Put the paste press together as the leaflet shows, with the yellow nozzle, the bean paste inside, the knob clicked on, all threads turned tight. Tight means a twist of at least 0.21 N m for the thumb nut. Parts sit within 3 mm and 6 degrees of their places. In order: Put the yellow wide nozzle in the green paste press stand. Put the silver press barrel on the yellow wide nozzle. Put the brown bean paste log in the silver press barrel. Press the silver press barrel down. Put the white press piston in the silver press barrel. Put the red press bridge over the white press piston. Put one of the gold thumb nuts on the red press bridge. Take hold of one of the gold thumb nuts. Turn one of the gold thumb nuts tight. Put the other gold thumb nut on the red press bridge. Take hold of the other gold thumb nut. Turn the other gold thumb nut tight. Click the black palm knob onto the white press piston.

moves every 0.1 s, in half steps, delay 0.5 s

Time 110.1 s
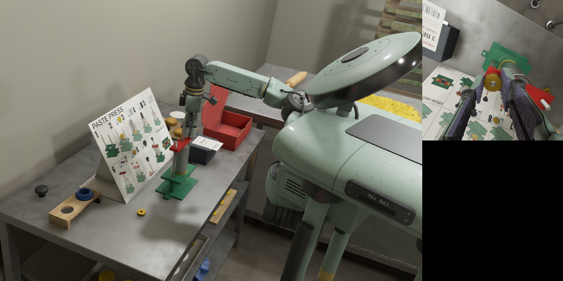C527 R500662579500600500507500400027e584615547

R500500500500398500500
R500500500500396500500
R500500500500398500500
R500500500500396500500
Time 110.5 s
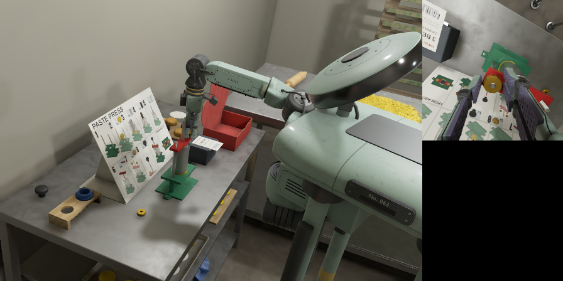C527 R500662579500600500514500401037e584615548

R500500500500396500500e495530512
R500500500500396500500
R500500500500396500500
R500500500500398500500e499496498
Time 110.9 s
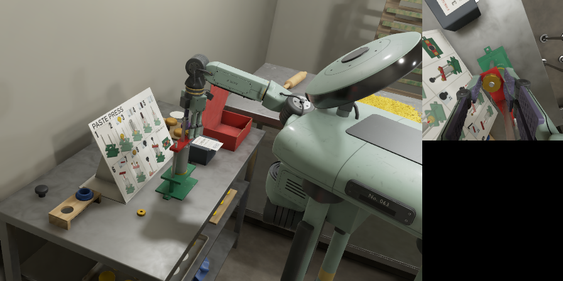C527 R500662579500600500578500437037e584621550

R498500501500396500500
R500500500500396500500
R500502500500396500500e502498499
R500500500501396502500e503490497
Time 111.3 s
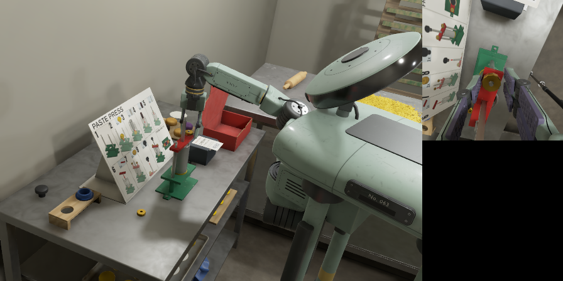C527 R500662579500600500600500510037e583626552

R500498500501398502500
R500500500500396500500e500500500
R500502500500394500500e501492497
R500500500500394500500
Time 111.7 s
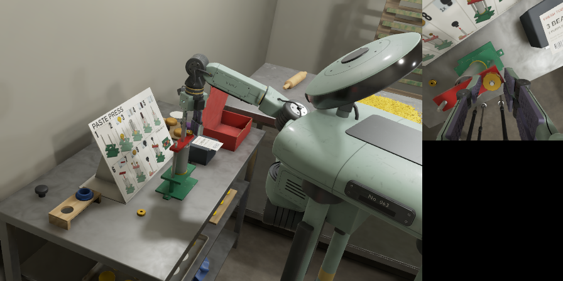C527 R500662579500600500564500577037e583626552

R500500500500396500500e499508503
R500500500500398500500e501494497
R500498500500396500500
R500498500500396500500
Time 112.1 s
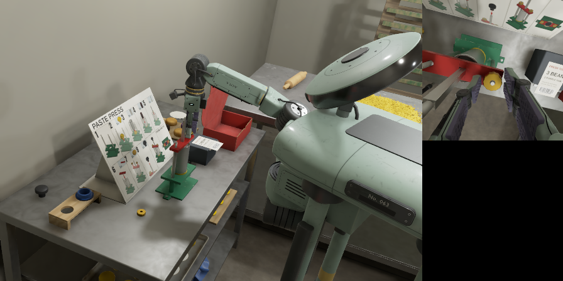C527 R500662579500600500492500600037e583625552

R500502500500396500500e501494497
R500502500500396500500
R500498500501398502500
R500500500501394502500e502498499
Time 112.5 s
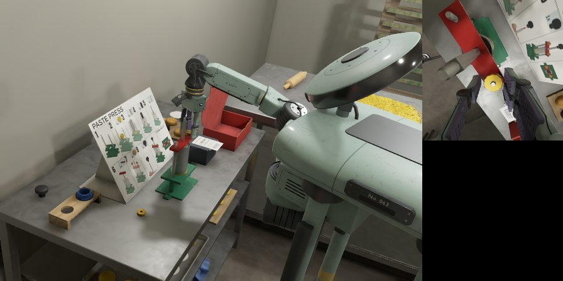C527 R500662579500600500425500566037e583626552

R500502500500394500500e503486495
R500500500500406500500
R500500500500444500500
hold
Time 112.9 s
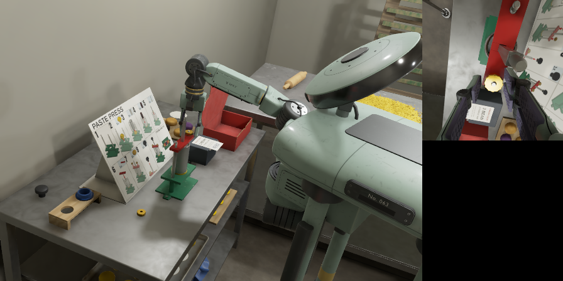C527 R500662579500600500400500494037e583627553

hold
R500498500500500500487
hold
hold
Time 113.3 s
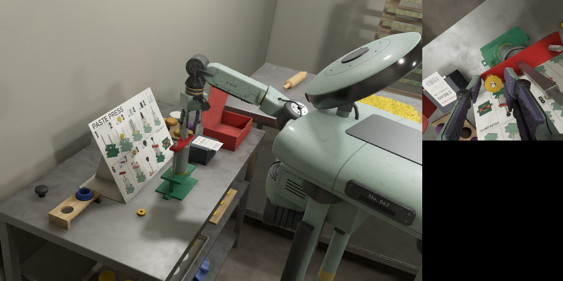C527 R500662579500600499428500431037e583627552

hold
R500500500
hold
R500500500500510500495
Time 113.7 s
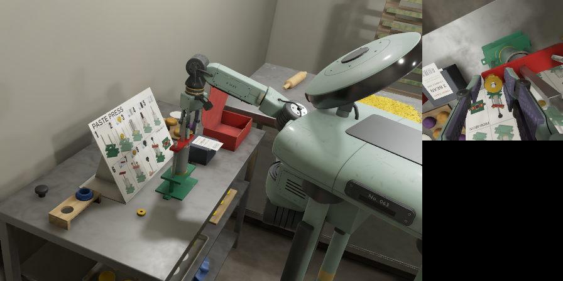C527 R500662579500600500430500428036e583627552

R500500500500548500500
R500500500500584500500
R502500499500600500500
R500500500500606500500
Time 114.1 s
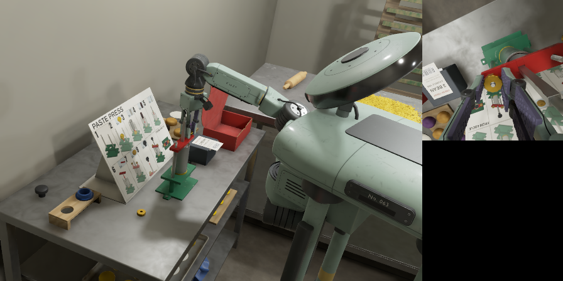C527 R500662579500600500430500428028e583627552

R500500500499604498500
R500500500499604498500
R503500501500606500500e504468486
R503500501500606500500
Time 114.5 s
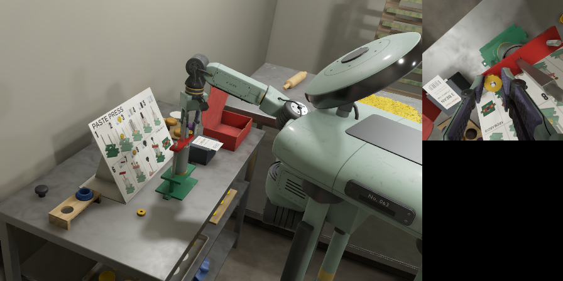C527 R500662579500600500407500463028e583624551

R503500501499604498500e501492496
R503500501499604498500
R503500501499604498500e499496498
R503500501501606497500e499506503
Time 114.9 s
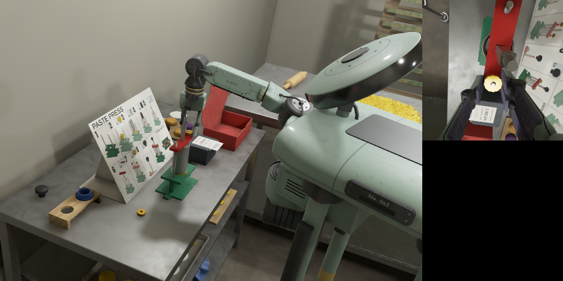C527 R500662579500600500408500539028e584618549

R503500501499604498500
R503500501499604498500e501506502
R504500501499606498500
R504500501499606498500e501494497
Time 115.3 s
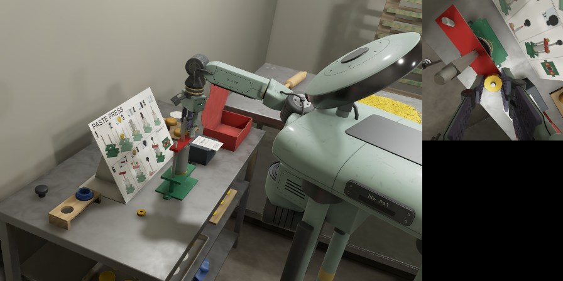C527 R500662579499600499462500592027e584616548

R504500501499604498500e501504502
R504500501499604498500
R504500501499604498500e501506502
R504500499499604498500
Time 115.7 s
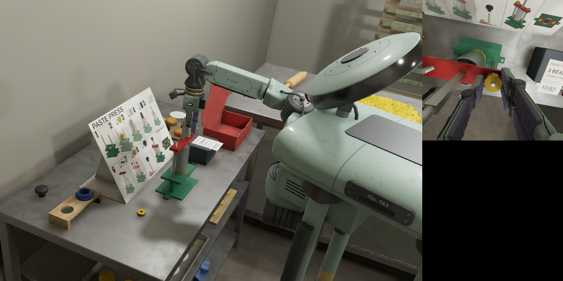C527 R500662579500600500537500593027e584616548

R504500499499604498500e502498499
R504500499499604498500e501508504
R504500499499604498500
R504500499499606498500e501506502
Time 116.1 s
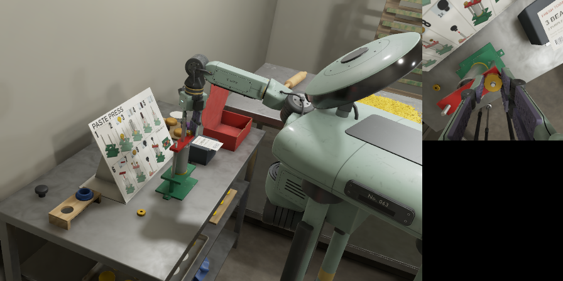C527 R500662579500600500592500540027e584616548

R504500499499602498500
R504500499497604499500
R504500499497606499500e501480489
R503500497499594498500e501504502
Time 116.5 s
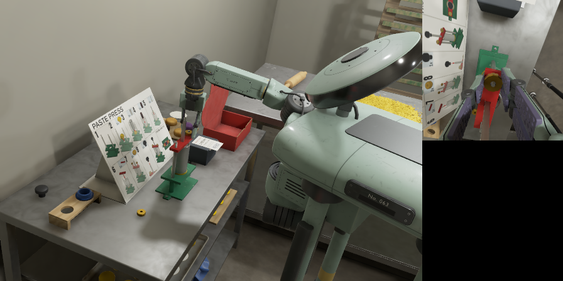C527 R500662579500600500593500463027e584616548

R503500497499558498500
hold
hold
R500500500500500500500
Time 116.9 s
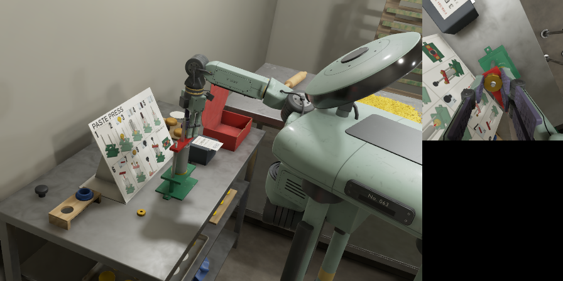C527 R500662579500600500542500409027e584614547

hold
hold
hold
hold
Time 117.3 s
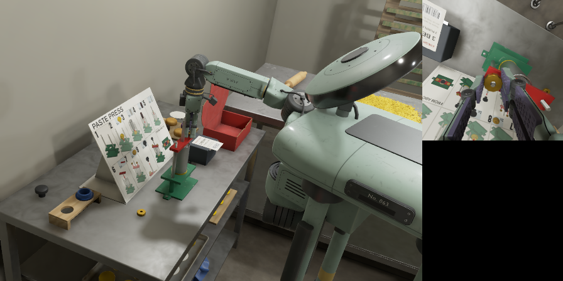C527 R500662579500600500507500400027e584615548

R500500500500500500510
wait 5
R502500499500480500500
R501500497500438500500
R501500497500408500500
